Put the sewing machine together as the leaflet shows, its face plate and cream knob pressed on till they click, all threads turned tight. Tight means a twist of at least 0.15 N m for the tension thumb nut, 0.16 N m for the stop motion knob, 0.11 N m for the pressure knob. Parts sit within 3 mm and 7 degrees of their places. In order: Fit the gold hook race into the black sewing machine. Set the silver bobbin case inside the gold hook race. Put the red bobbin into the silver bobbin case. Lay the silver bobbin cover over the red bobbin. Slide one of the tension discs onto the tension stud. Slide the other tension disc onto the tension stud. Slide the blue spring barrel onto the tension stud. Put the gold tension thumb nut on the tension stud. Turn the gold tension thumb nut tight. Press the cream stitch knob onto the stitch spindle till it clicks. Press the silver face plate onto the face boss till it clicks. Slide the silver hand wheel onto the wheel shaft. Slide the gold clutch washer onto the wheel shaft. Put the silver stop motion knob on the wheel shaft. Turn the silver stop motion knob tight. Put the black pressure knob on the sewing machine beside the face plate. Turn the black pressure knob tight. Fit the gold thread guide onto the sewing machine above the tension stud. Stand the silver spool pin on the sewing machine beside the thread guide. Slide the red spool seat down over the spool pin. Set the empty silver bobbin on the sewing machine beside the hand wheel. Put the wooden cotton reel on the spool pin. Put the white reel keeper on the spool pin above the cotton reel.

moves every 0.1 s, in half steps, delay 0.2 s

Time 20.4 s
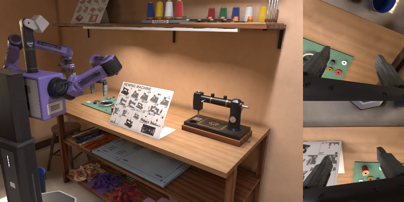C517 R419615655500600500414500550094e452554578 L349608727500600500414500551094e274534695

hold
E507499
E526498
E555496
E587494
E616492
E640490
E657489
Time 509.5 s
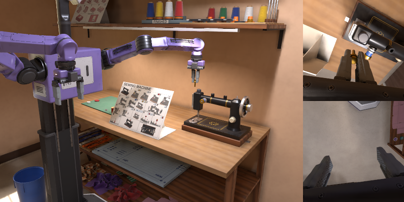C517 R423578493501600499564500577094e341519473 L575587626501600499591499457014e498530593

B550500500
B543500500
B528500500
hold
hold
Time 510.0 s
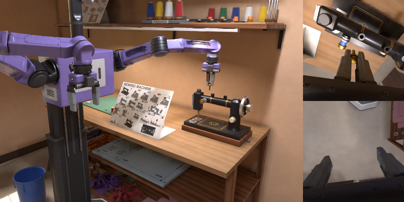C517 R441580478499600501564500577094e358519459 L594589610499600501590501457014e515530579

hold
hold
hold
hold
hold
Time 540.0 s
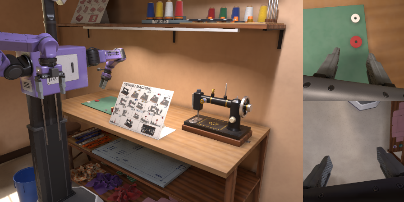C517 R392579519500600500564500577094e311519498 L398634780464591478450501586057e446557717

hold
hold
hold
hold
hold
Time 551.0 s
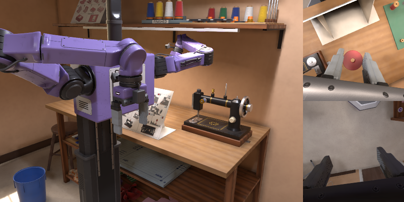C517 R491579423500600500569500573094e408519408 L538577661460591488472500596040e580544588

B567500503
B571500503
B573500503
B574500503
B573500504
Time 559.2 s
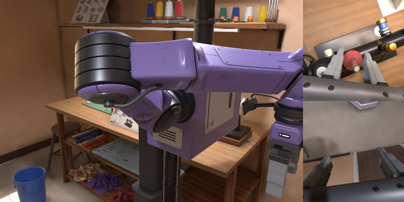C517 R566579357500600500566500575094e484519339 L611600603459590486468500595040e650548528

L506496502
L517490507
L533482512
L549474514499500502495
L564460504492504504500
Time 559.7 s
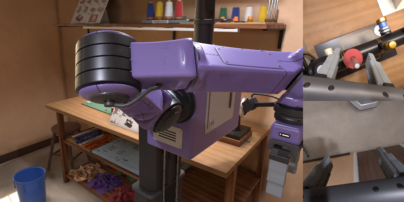C517 R566579357500600500566500575094e484519339 L613600604459590487468499595054e649548528

L570446489486508509488
L570440457475514517500
L562442431470518521500
L526460413477512515500e528484441
L478482410489500505500e533500430
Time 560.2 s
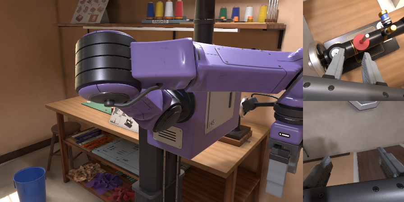C517 R566579357500600500566500575094e484519339 L626590600452585480473507596038e650544527

L417500413510482490500
L370508421525468479497
L340510424535458469500e518514454
L326508426540454465500e506512485
L322506428539450464500e495506516
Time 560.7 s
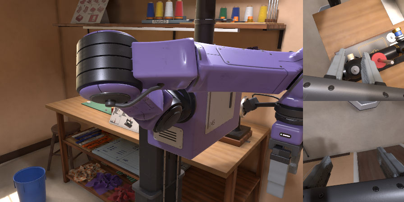C517 R567579357500600500566500575094e484519339 L613589584459589479464505593035e655544514

L322506428537450463500e480500552
L326506431533448462500e464498587
L336508433530450462500e446502612
L362506445524458470500
L397504458518470478500
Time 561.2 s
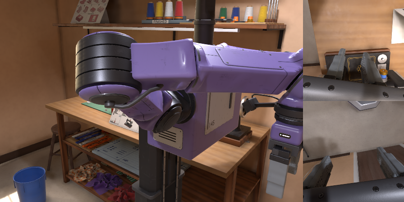C517 R566579357500600500566500575094e484519339 L576590569492600494433499574035e651545524

L440502474511482488500
L471500486
hold
hold
hold
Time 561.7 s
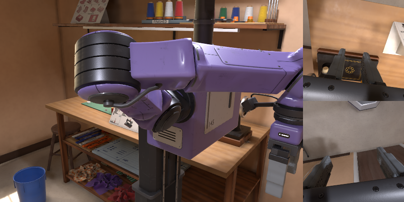C517 R566579357500600500566500575094e484519339 L566591565500600500426500567035e644546536

hold
hold
hold
B495500500
B486500499
B476500498
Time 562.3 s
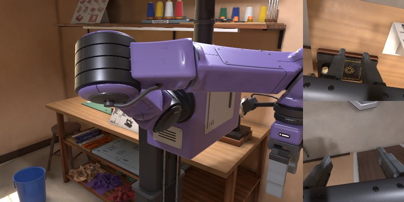C517 R566579357500600500566500575094e484519340 L566591565499600500425500567035e644546536

B466500497
B457500497
B449500496
B442500496
B436500495
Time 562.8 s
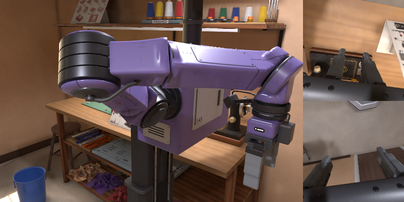C517 R552579369500600500567500574094e469519352 L553591577499600500426499567035e631546548

B432500495
B429501495
B428500495
B428500496
B430500496
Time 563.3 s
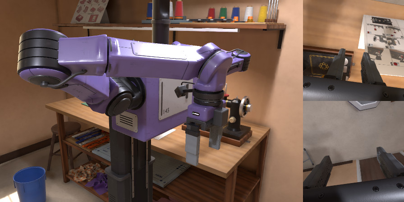C517 R527579390500600500568500573094e441519377 L531591598499600500427500569035e606546569

B433501495
B437500496
B443500497
B450500497
B459500496
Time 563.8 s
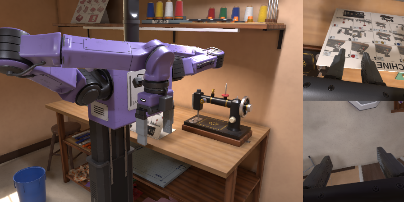C517 R498579416500600500569500572094e415519401 L505591624500600500428500569035e582546591

L503498495500500500500 B468500498
B478500499
B488500499
B494500500
B491500501
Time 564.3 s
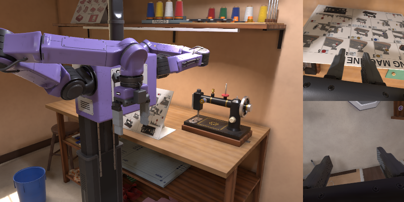C517 R486579426500600500570500572094e403519412 L495591634500600500429500570035e572546601

B482500503
B471500504
B461500505
B452500505
B445500506
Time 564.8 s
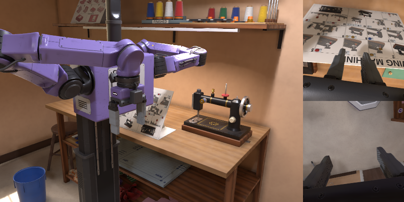C517 R482579431500600500569500572094e397519419 L489590639499600500428499570035e564546609

B439500506
L500500500 B434500507
B431500508
B428499509
B428499508
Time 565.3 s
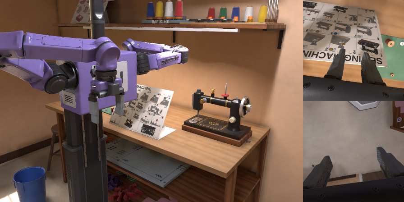C517 R461579453500600500568500574094e376519440 L465591661500600500427500568035e539546634

B429500507
B431500505
B435500507
B441499508
B448500506
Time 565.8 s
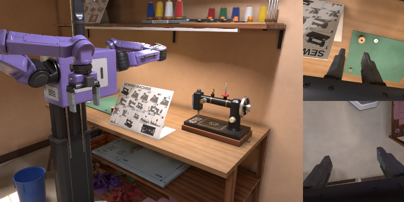C517 R436579479500600500566500575094e352519463 L434591687500600500425500566035e510546661

B455500504
B464500502
B473500504
B483500502
hold
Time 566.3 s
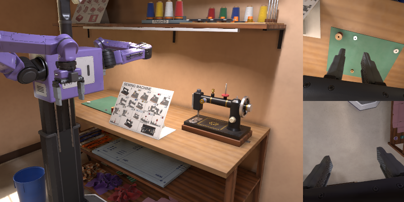C517 R418579496500600500564500577094e338519476 L413591704500600500424500565035e492546677

hold
hold
hold
hold
hold
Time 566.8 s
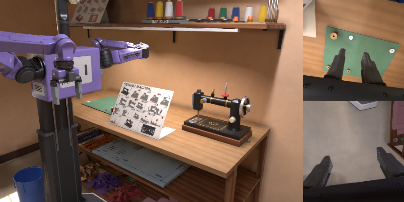C517 R418579497500600500564500577094e336519477 L412591705500600500424500565035e491546678

hold
hold
L501502498
L503514502
L505532506
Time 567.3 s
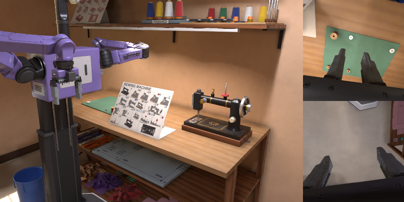C517 R418579497500600500564500577094e336519477 L412591705500600500424500565035e491546678

L511564511
L517592513
L522616517
L524628518
L525634519
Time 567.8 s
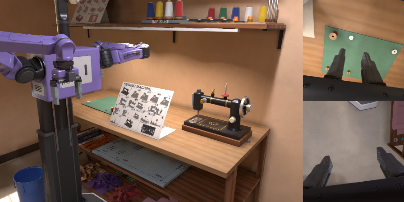C517 R418579497500600500564500577094e336519477 L413601707500600500424500565035e492546676

L525636519
L524636518
L521632516
L516624512
L510616507
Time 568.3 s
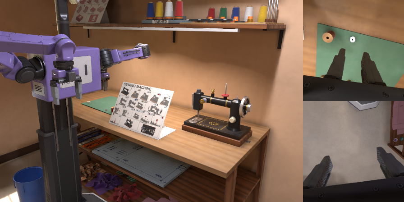C517 R418579497500600500564500577094e336519477 L418627710500600499424500565035e491547678

L505608504
L502600501
L501586498
L501572498
L501554498
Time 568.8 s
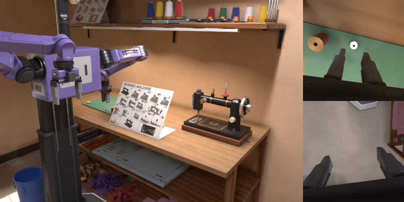C517 R418579497500600500564500577094e336519477 L420651712500600499424500565035e486552684

L500536500
L499520502
hold
hold
hold
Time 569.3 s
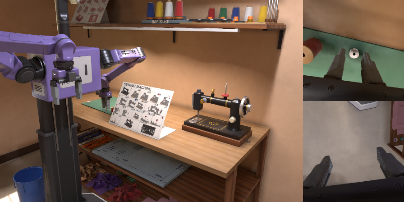C517 R418579497500600500564500577094e336519477 L420658712500600500424500565035e483554687

hold
L500506500
L500514500501498498500
L500520500
L500522503
hold
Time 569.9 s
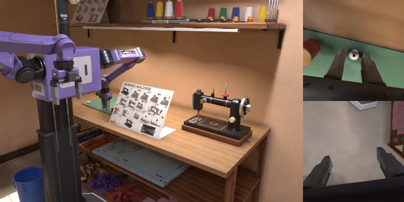C517 R418579497500600500564500577094e336519477 L420660712500600500423500564035e482555687

hold
L500504500
L500502500500500500465
hold
L500500500
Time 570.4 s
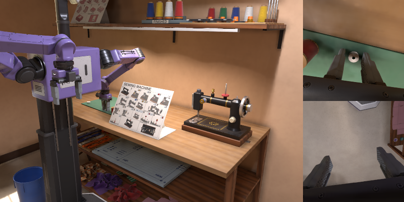C517 R418579497500600500564500577094e336519477 L420662712500600500423500564019e481555688

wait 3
L500492500
L500482500
L502464501
L508448503500502500500
L531440512500510497500
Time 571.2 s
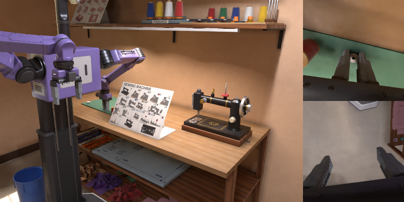C517 R418579497500600500564500577094e336519477 L420660712500600500423500564019e482555687

L561442522500520493500
L603454533500534487500
L637466542499544484500
L661472543499550482500
L673472537497554480500
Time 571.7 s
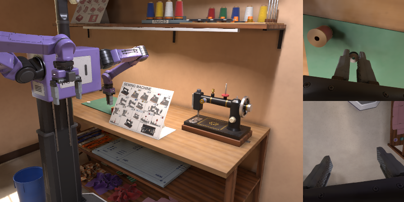C517 R418579497500600500564500577094e336519477 L433650716505600500433503575019e490549680

L678470528498554483500
L678466518498556483500
L678462505499556484500
L679456493498558486500
L680452482500560487500
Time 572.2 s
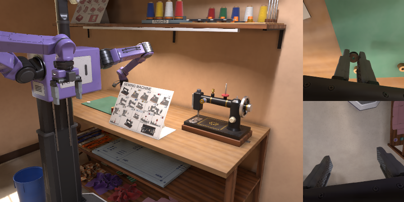C517 R418579497500600500564500577094e336519477 L466644722515599495465510593019e497542668

L679448471499560489500
L676444458500560490500
L671442447500560490500
L665440435502562491500e514468420
L658438425502562494500e511472420
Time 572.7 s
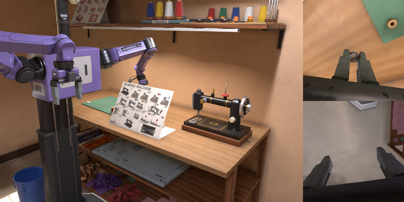C517 R418579497500600500564500577094e336519477 L501634716519597487506512599019e502535653

L651436414504562495500e509476416
L644436404502560497500e503474417
L636434395505560496500e500476417
L628434389507560498500e496478416
L617434380508562499500e493480414
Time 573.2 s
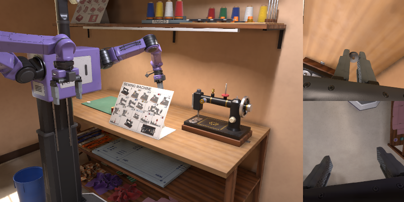C517 R418579497500600500564500577094e336519477 L531622700515597482545509589019e503530637

L610434373509560502500e489484416
L599434367509560502500e484484415
L591436361510560503500e482488415
L581436355512560501500e477488415
L571438351513558503500e473488417
